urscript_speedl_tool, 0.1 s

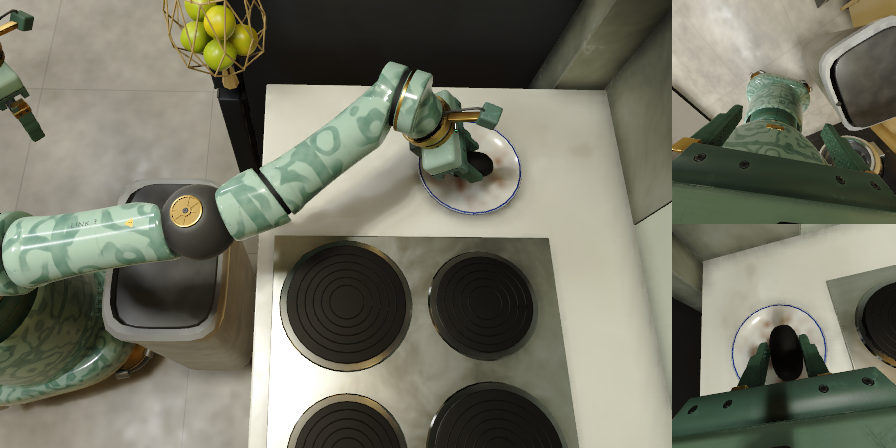R 231 739 382, 63 78 0, 1 -1 -100, 42. L -507 805 496, -9 99 -9, 71 0 -71, 110. Camera 806, 3 94 35, 100 -3 0

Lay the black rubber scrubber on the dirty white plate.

speedl(in_tool([0.013, -0.016, 0.006, 0.00, 0.00, 0.00]), a=5) # right
rq_move(181) # right
speedl(in_tool([0.000, 0.000, 0.000, 0.00, 0.00, 0.00]), a=5) # left
rq_move(0) # left
